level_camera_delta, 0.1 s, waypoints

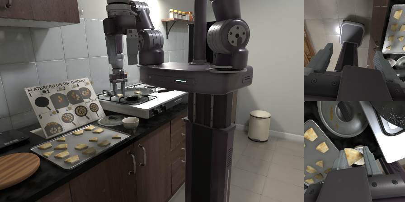R -205 275 1205, -1 100 -1, 83 1 56, 39. L -91 39 631, 0 100 0, -68 0 74, 94. Base. Camera 464, -1 26 97, 100 4 0

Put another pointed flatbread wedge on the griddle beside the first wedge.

R530500590501535499496 L500500499500500500500 B500500500
